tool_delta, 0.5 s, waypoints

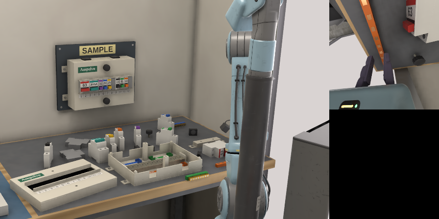R 306 582 1520, -1 100 0, -53 0 85, 24. Base. Camera 621, 1 28 96, 100 -4 0

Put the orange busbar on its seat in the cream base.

R502499521500500500484 B500500500
